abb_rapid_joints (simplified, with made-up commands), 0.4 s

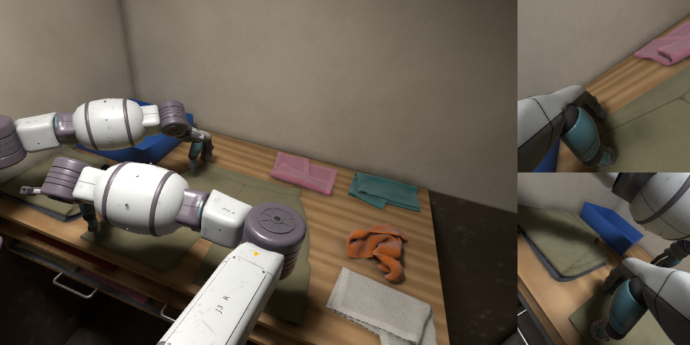R joints 118 1 -88 112 51 -87 81, 521 318 36, -1 0 -100, 86 50 -1, 70, tips 21 13 153, 30 103 155, 6 103 155. L joints 117 49 -83 90 56 -71 57, 898 286 38, 0 0 -100, -98 -19 0, 69, tips 21 -13 153, 30 -103 155, 6 -103 154. Torso joints 366. Base. Camera 188 -336 683, 72 38 -58, 52 -85 9
T_ROB_R: MoveAbsJ [117.9,0.7,-88.1,112.4,50.9,-87.5,81.1], v10, fine, tool0;
T_ROB_R: g_MoveTo 70.0;
T_ROB_R: Set_thumb [21.2,12.7,153.5];
T_ROB_R: Set_index [29.8,102.8,154.7];
T_ROB_R: Set_middle [5.9,103.4,154.5];
T_ROB_L: MoveAbsJ [116.9,48.9,-83.5,90.4,56.4,-70.7,56.6], v10, fine, tool0;
T_ROB_L: g_MoveTo 69.4;
T_ROB_L: Set_thumb [21.2,-13.3,153.4];
T_ROB_L: Set_index [29.7,-103.0,154.8];
T_ROB_L: Set_middle [6.0,-103.1,154.5];
Set_torso [366.1];
Set_base [0.0,0.0,0.0];

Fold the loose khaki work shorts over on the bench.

T_ROB_R: MoveAbsJ [117.0,0.8,-88.9,112.6,49.8,-87.2,81.4], v30, fine, tool0;
T_ROB_R: Set_thumb [21.3,12.5,153.4];
T_ROB_R: Set_index [29.6,102.9,154.6];
T_ROB_R: Set_middle [5.9,103.9,154.5];
T_ROB_L: MoveAbsJ [116.0,48.9,-83.5,90.3,55.7,-70.0,57.0], v30, fine, tool0;
T_ROB_L: g_MoveTo 69.7;
T_ROB_L: Set_thumb [21.4,-12.3,153.4];
T_ROB_L: Set_index [29.7,-103.5,154.8];
T_ROB_L: Set_middle [6.0,-103.0,154.5];
